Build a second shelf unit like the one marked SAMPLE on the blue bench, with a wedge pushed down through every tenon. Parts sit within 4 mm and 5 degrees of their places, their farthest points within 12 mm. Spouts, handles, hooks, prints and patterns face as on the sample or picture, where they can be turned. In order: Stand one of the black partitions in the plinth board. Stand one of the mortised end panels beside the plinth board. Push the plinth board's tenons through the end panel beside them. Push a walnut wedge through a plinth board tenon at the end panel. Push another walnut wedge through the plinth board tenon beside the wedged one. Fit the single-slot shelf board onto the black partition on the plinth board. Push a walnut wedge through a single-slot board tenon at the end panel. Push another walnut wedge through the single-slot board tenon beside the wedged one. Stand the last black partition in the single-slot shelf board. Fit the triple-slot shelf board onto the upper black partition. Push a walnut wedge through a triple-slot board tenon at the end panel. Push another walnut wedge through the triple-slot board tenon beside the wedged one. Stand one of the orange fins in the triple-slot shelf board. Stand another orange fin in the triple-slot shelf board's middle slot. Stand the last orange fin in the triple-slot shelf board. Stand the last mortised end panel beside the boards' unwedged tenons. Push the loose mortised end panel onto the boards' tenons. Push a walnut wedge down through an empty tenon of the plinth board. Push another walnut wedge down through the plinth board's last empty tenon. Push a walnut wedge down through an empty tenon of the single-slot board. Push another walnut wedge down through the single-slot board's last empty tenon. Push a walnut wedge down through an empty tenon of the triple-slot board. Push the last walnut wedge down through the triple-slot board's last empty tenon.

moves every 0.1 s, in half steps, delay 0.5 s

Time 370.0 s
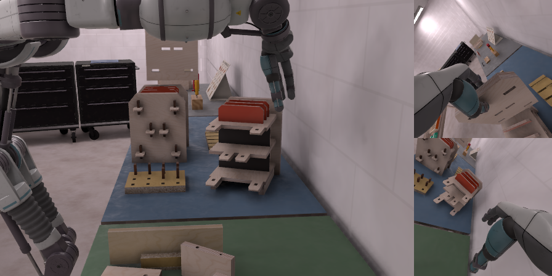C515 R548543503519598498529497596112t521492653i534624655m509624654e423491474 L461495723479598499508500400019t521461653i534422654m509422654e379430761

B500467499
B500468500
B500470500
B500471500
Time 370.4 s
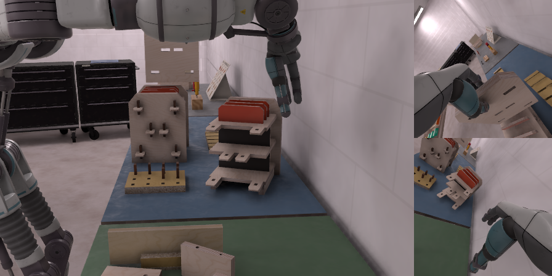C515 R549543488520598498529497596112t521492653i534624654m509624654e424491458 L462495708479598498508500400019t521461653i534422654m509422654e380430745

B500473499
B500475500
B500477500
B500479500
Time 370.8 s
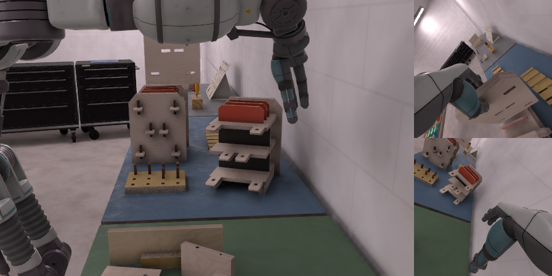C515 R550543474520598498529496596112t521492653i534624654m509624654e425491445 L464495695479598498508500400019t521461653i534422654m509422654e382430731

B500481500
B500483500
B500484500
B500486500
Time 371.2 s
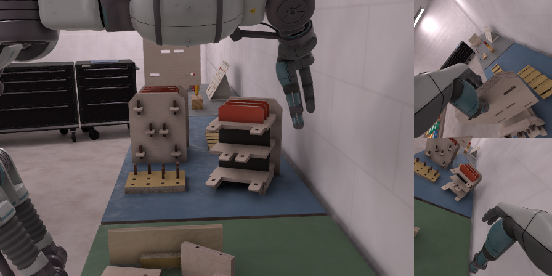C515 R551543463519598498529496596112t521492653i534624655m509624654e426491434 L465494683479598499508500400019t521461653i534422654m509422654e383430720

B500489500
B500492500
B500494500
B500495500
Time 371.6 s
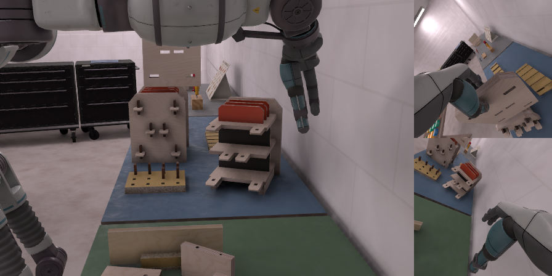C515 R551543456520598498529496596112t521492653i534624655m509624654e427491426 L465495676479598499508500400019t521461653i534422654m509422654e383430712

hold
hold
hold
hold
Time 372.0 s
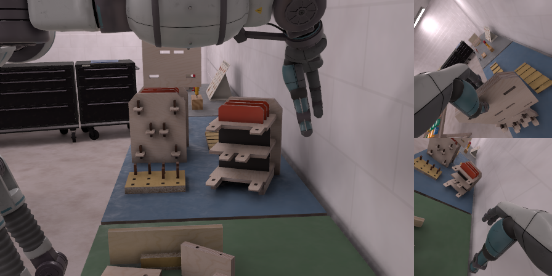C515 R552543451519598498529496596112t521492653i534624655m509624654e427491421 L466494671479598499508500400019t521461653i534422654m509422654e384430708

L501494476500504500500
L505494446500508500500
L509494410500510500500e536472458
L512496390500512500500e545466446
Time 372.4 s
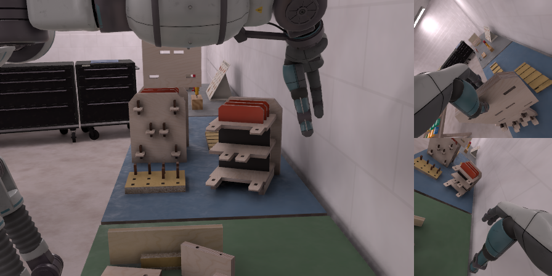C515 R552543451519598498529497596112t521492653i534624654m509624654e427491420 L466495671479598499508500400019t521461653i534422654m509422654e384430706

L514496381500512500500e551464437
L514498383500510500500t500471490e554466431
L512500386498508500500e554470427
L512502386498508500500e554474427
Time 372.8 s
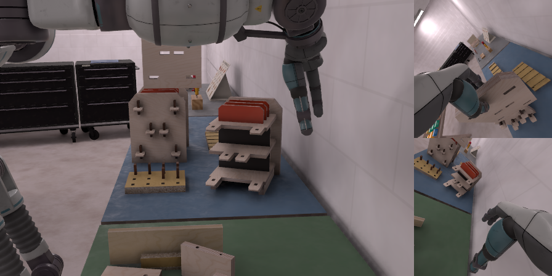C515 R552542451520598497529497596112t521492653i534624655m509624654e427491420 L466495665479598499505500400019t521461653i534422654m509422654e386429704

L514498387498508500500e552474421
L514498385498508500500e552478419
L514502385498506500500e552484417
L514502385498506500500e548486416
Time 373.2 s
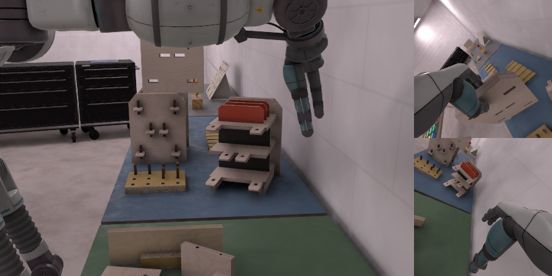C515 R552543450519598498529497596112t521492653i534624655m509624654e427491420 L469496641479598502497501400019t521461653i534422654m509422654e396422692

L518504387498506500500e549490410
L518510389498506500500e549496410
L524518391498506500500e553506411
L529526395500506498500e553512411
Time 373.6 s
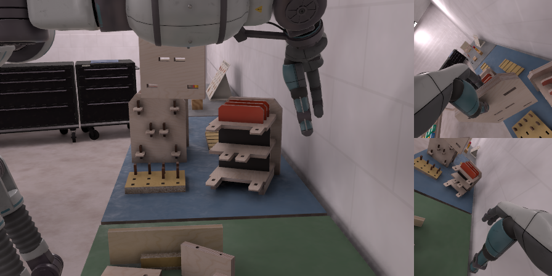C515 R552543451519598498529497596112t521492653i534624654m509624654e427491420 L472498618479598502491500400019t520462653i534423654m509422654e407417676

L535538402500508498500e552520415
L541550410498508500500e554530419
L546560422498508500500e554538425
L552568433498506500500e554546431
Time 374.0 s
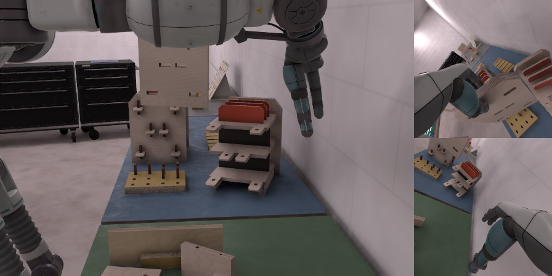C515 R552543451519598498529497596112t521492653i534624655m509624654e427491420 L475500595479598503487500401019t520462653i534423654m509422654e418415658

L555576445500506498500e552550433
L556582455500506498500t502470489e547552442
L558582465500506498500e543556450
L558588471498506498500e546566458
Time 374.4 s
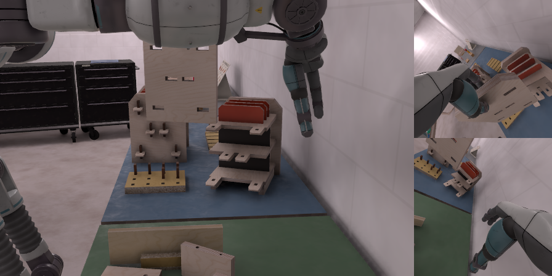C515 R552543451520598498529497596112t521492653i534624655m509624654e427491420 L482510575479598503482500402019t520462653i534423654m509422654e429419640

L561588479498506498500e542566464
L563588487498506498500e543578478
L558594495500506498500e549596490
L558592499500506498500e546604500
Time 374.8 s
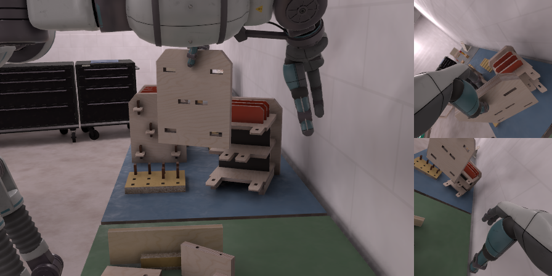C515 R552542451520598498529496596112t521492653i534624654m509624654e427491420 L493527564479598505478500403019t520462653i534423654m509422654e440429625

L554578503e538596504
L544568506500502498500e532590510
L531548512e521570517
L519532519
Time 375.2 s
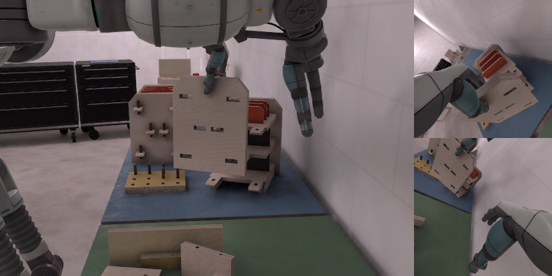C515 R552543451519598498529497596112t521492653i534624655m509624654e427491420 L505546559478597505474499404019t520462653i534423654m509422654e449444617

L513520527
L508518530500502498500
L507516526
L505510520
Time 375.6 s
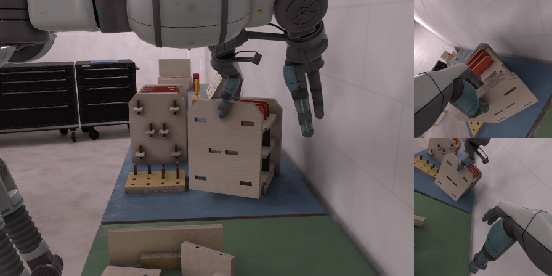C515 R552543451519598498529497596112t521492653i534624654m509624654e427491420 L515563559479598505471499404019t520462653i534423654m509422654e457465617

L503502510
L500498504
hold
hold
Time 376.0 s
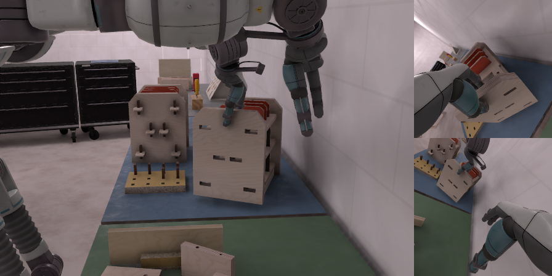C515 R552543451520598498529497596112t521492653i534624655m509624654e427491420 L518569564480598506470499404019t520462653i534423654m509422654e459472621

Lt503470489
hold
hold
hold
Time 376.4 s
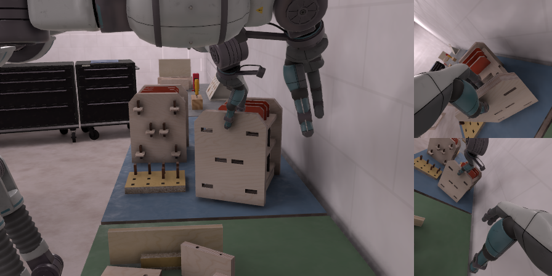C515 R552543451519598498529497596112t521492653i534624654m509624654e427491420 L519571566480598506470499405019t520462653i534423654m509422654e459473622

hold
L500490502
hold
hold
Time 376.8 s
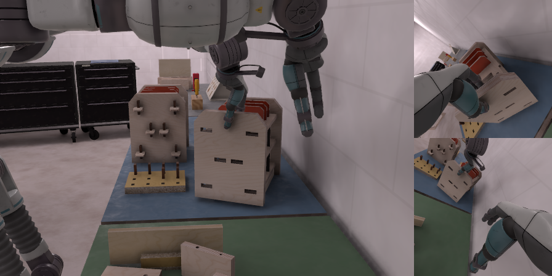C515 R552543451519598498529497596112t521492653i534624654m509624654e427491420 L518571566480598506470499405019t521462653i534423654m509422654e459473623

L498492500
hold
hold
L502498504500496500500
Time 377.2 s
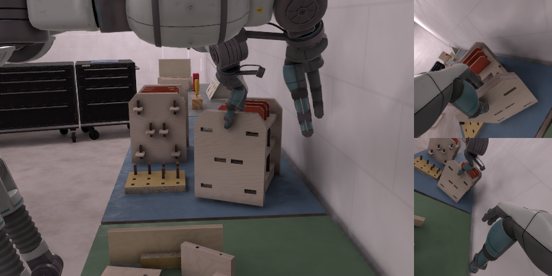C515 R552543451519598498529497596112t521492653i534624654m509624654e427491420 L519571566480598506470499405019t521462653i534423654m509422654e459473623

L504504508500494500500
L502508508
L500508506498498500500
L498506506
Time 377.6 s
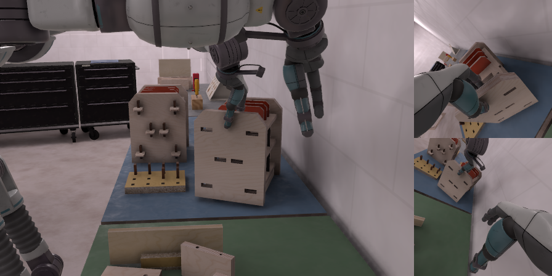C515 R552543451519598498529497596112t521492653i534624654m509624654e427491420 L518570566480598506470499405019t521462653i534423654m509422654e459473623

L498502508496500498500
L496500504
hold
L498500500
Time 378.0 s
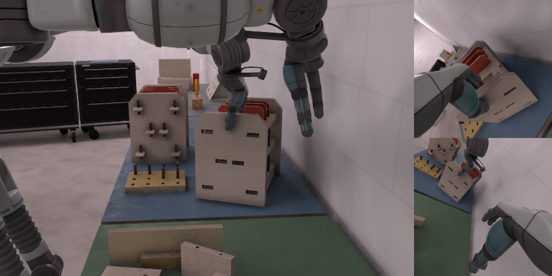C515 R552543451519598498529497596112t521492653i534624654m509624654e427491420 L519573567480598505473499404019t521462653i534423654m509422654e460474623

hold
hold
hold
L500494500
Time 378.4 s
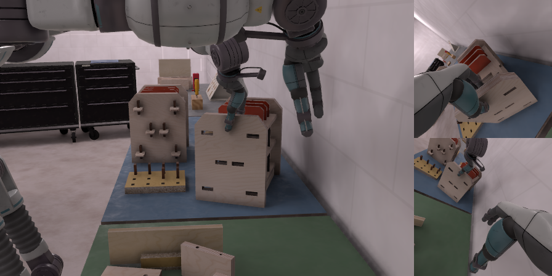C515 R552543451520598498529497596112t521492653i534624654m509624654e427491420 L519574568481598503473497404019t521462653i534423654m509422654e460475626

hold
hold
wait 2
L500494500
hold
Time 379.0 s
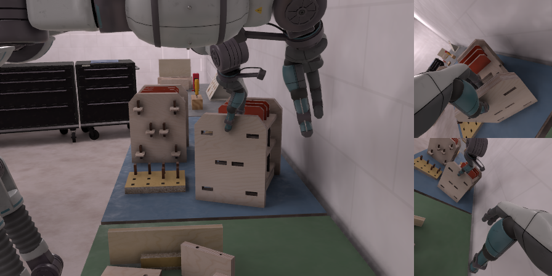C515 R552543451519598498529497596112t521492653i534624654m509624654e427491420 L519573568480598503473497404019t521462653i534423654m509422654e460475626

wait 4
Lt504470489m499515493
hold
L498500500t502483495i499508498m499509497
Lt500498500i500501500m500501500
Lt500501500i500499500m500499500
hold
Lt499500499i500499499m500499499
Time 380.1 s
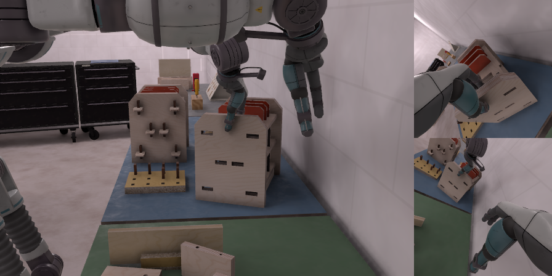C515 R552543451520598498529497596112t521492653i534624654m509624654e427491420 L519573568480598503473497404019t521462653i534423654m509422654e460475626

Lt499500500i500499500
Lt499504500i500496500m500496500
L500498500t500509499i500491500m500491500
Lt501510499i500490500m500490500
Lt501506500i500494501m500494501
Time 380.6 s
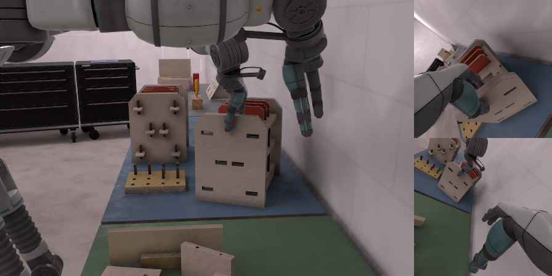C515 R552543451519598498529497596112t521492653i534624654m509624654e427491420 L519573568480598503473498404023t521464654i534421654m509421654e460475626

hold
hold
L500494500t500499500i500501500m500501500
L500486500
L500468500
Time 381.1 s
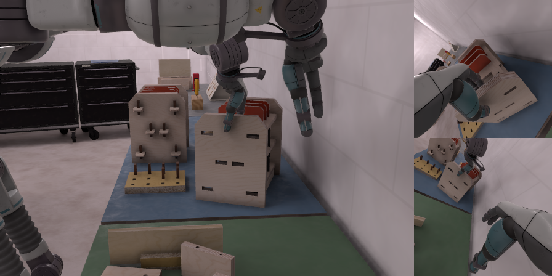C515 R552543451520598498529497596112t521492653i534624654m509624654e427491420 L519573568480598503473497404039t521472653i534413654m509412654e460475626

L500444500
L502424506e490456507
L503416516500500502500e485450513
L510424537502500506500
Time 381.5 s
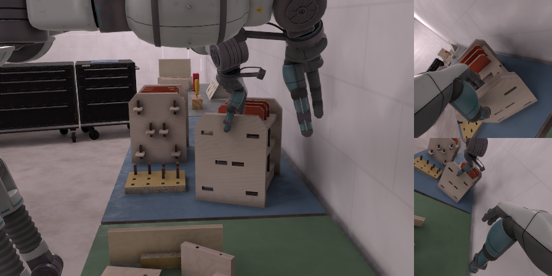C515 R552543451519598498529497596112t521492653i534624654m509624654e427491420 L519573568480598503473498404043t521474653i534411655m509410655e460475626

L523440567501500510500
L533460594501500514500
L539472608501500514500e491492552
L537478608501500514500e492494546
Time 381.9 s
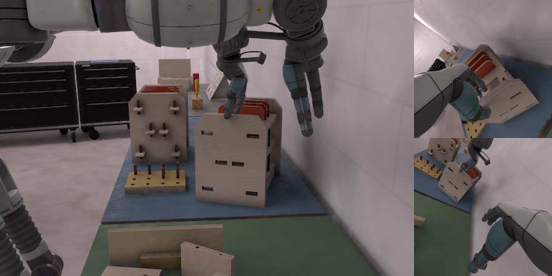C515 R552543451520598498529496596112t521492653i534624655m509624654e427491420 L519561569481598503473498404042t521473653i534411655m509411655e458469627

L535484606501500514500e492502542
L535492606501500512500e494510538
L535502608503500512500e496516532
L534518610503500514500e503526526
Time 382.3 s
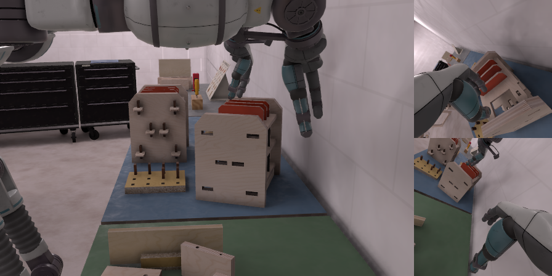C515 R552543451520598498529496596112t521492653i534624654m509624654e427491420 L523550583473596504473496404042t521473653i534411655m509411655e456464634

L537524608503500514500e505532522
L539528604501500512500e505534518
L535534600501500512500e507540510
L529542592501500510500e510546505
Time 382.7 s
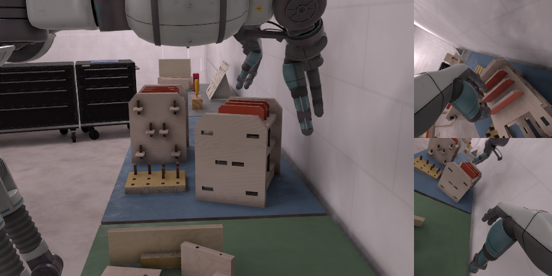C515 R552542451520598498529496596112t521492653i534624655m509624654e427490420 L531547605464593504473494404042t521473653i534411655m509411655e454464643

L524544575504500508500e508544498
L519544553
L511550527502502502500
L504556506
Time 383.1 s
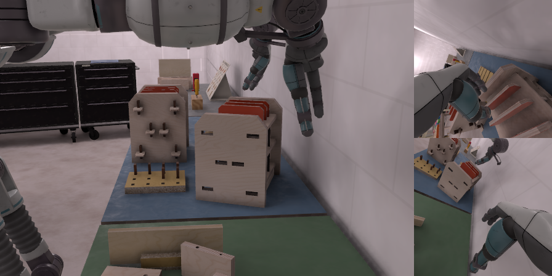C515 R552542451520598498529497596112t521492653i534624654m509624654e427491420 L538552627455589505474492404042t521473653i534411655m509411655e455470648

L500556498
L500550498
L500540500
L500526500
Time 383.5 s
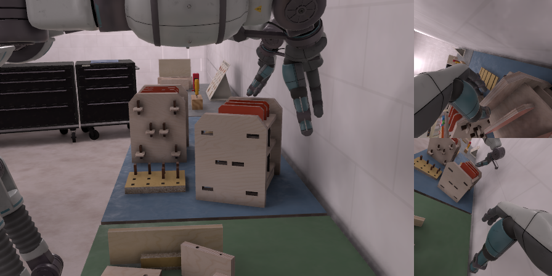C515 R552542451520598498529497596112t521492653i534624655m509624654e427491420 L542561641450586506475492403042t521473653i534411655m509411655e457479648

L500514500
hold
hold
Lt500497500i500505500m500504500
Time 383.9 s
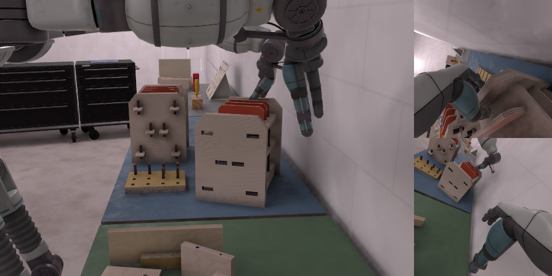C515 R552543451520598498529497596112t521492653i534624654m509624654e427491420 L542571641450586506475492404042t521473653i534411655m509411655e458486647

Lt500495500i500507500m500505500
Li500507500m500505500
Lt500496500i500507500m500505500
Lt500496500i500507500m500505500
Lt500496500i500507500m500505500
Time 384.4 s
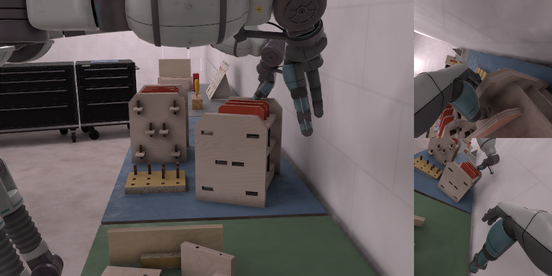C515 R552542451520598498529496596112t521492653i534624655m509624654e427491420 L542574641450586506475492404042t521473653i534411655m509411655e458488647

Lt500496500i500502499m500505500
Lt500499500m500505500
Lt500501500m500506500
Lt500492498i499507498m500503498
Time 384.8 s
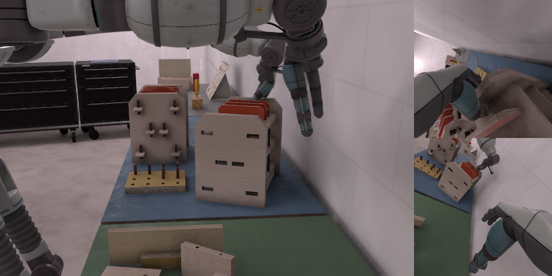C515 R552543451520598498529497596112t521492653i534624654m509624654e427491420 L542574641450586506474492404030t521468653i534419655m509417655e458488647

L498500498t501483496i498511498m499506497
Lt502475492i498514496m499510494
hold
Lm499511496
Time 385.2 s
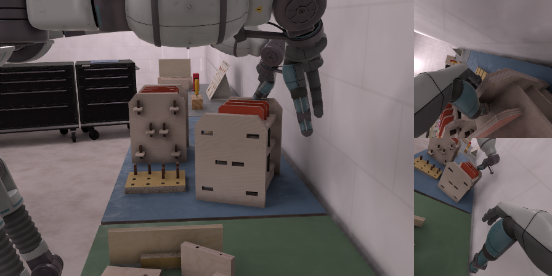C515 R552542451520598498529497596112t521492653i534624654m509624654e427491420 L542574641450586506475492404023t522466654i534422655m509422655e458488647

Lt502477493i497514496m499511496
hold
hold
R493496518504508502500
R486490535510516505500
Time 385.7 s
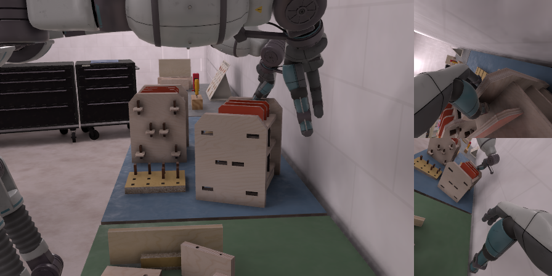C515 R552543451520598498529497596112t521492653i534624654m509624654e427491420 L542574641450586507475493404019t522463653i534424655m509423654e458488647

R477484557516524509500
R472482569519530511500
R472482577521532511500e469492478
R470482577523532511500e467490478
R470480577524532509500e467490478
R468484576523534511500
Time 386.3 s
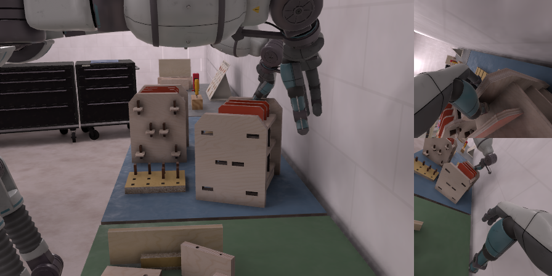C515 R551542454518598499534494594112t521492653i534624655m509624654e426491418 L542574641450587507474493404019t521464653i533424655m509424654e458488647

R470482577521534511500
R470480577521532511500
R470482577523532511500e479486489
R470484577523532511500
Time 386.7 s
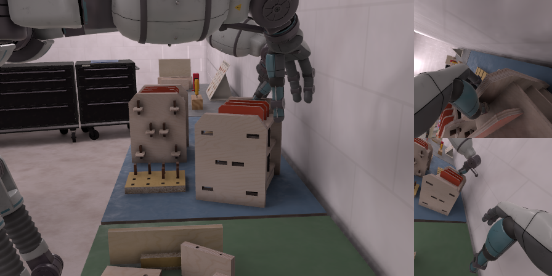C515 R545538470511599510554486583112t521492653i534624655m509624654e420489414 L542574641450587507474493404019t521464653i534424655m509424655e458488647

R470482577521534511500
R468484576521534511500
R468484576523532511500e490478497
R468488576523532511500
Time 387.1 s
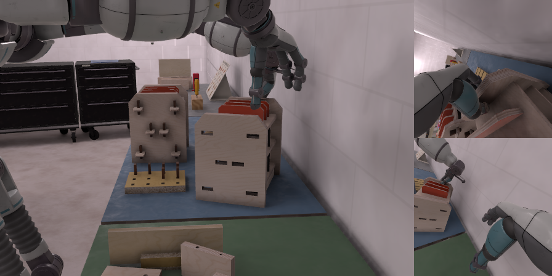C515 R539534486507597522573480565112t521492653i534624655m509624654e414488411 L542574641450587507474493404019t521464653i533424655m509424655e458488647

R468494578521534511500
R468502576521534511500
R468510576521534511500
R470518577521534511500
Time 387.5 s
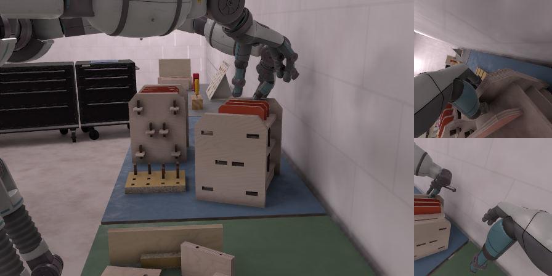C515 R533531502506594535588478543112t521492653i534624655m509624654e412484410 L542574641450587507474493404019t521464653i533424655m509424655e458488647

R470532579521534511500e531508518
R468546576521532511500e537516522
R468564574521532511500
R470580571521530511500
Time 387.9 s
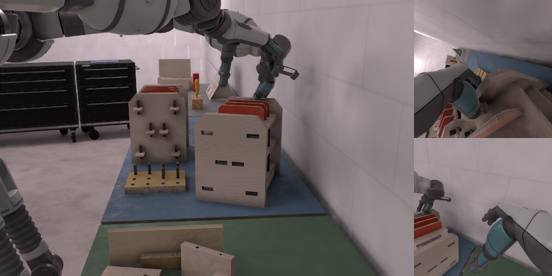C515 R527529518509588547596481518112t521492653i534624655m509624654e412480411 L542574641450587507474493404019t521464653i533424655m509424655e458488647

R475598561518528509500e553558531
R479604551516522507500e548560533 Le502496496
R484610541512516505500e542564532
R488612529510514505500e535568530
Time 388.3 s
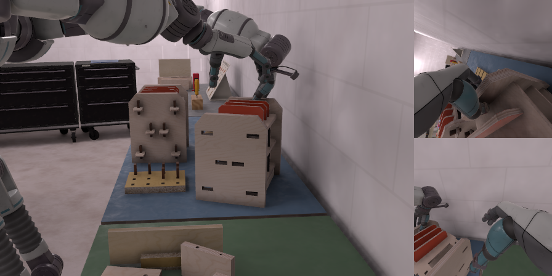C515 R521535534515581556599488492112t521492653i534624655m509624654e418482414 L542574641450587507474493404019t521464653i533424655m509424655e458488647

R491620522506510504500e529570525
R493618516504508502500e521570521
R495618512504504500500e517570521
R496618506e511570521
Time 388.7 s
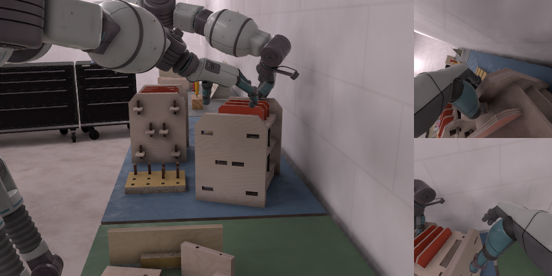C515 R516553547521575563596496473112t521492653i534624655m509624654e428493420 L542574641450587507474493404019t521464653i533424655m509424654e458488647

R498620502502502500500e509568520
R500616500500502500500e505566522
R500610504e507564524
R500594506e507558524
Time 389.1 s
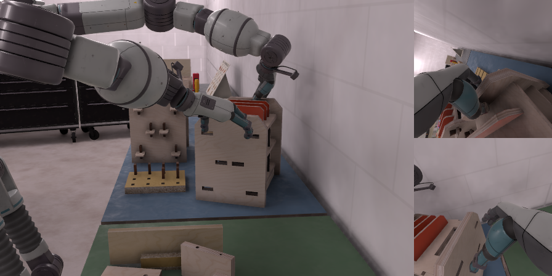C515 R514577552524573564594500465112t521492653i534624655m509624654e434507425 L542574641450587507474493404019t521464653i533424655m509424655e458487647

R503572516e513546527
R507548524e515534529
R508522530e517520529
R509510526e517512525
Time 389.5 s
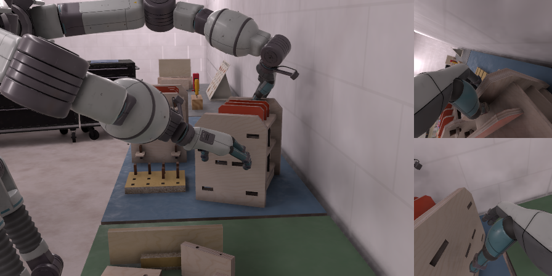C515 R514601553524572565593501464112t521492653i534624655m509624654e436520430 L542574641450587507474493404019t521464653i533424655m509424655e458487647

R507502526e517508523
R505502526500502500500e517508523
R507498528
R506500532
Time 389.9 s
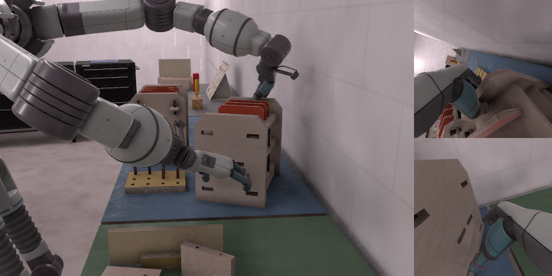C515 R515616557524572565593501464112t521492653i534624655m509624654e438530435 L542574641450587507474493404019t521464653i533424655m509424655e458487647

R509500528t502500500
R507500528t504501500
R505500522
Rt506502500i502499500
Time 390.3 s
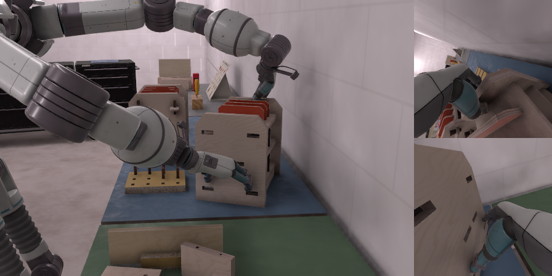C515 R516617562525572565593501464112t520492653i534624654m509624654e441532439 L542574641450587507474493404019t521464653i533424655m509424655e458487647

Rt507502501i503498501
hold
Rt507502502
Rt507503501
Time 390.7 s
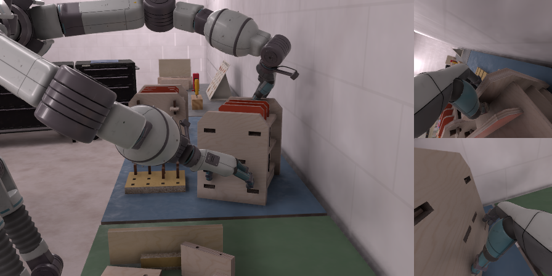C515 R518617566525572565593501463113t518490653i532625654m509624654e444533443 L542574641450587507474493404019t521463653i534424655m509423655e458487647

Rt507503501i501498500
Ri501498500
hold
Rt506502501
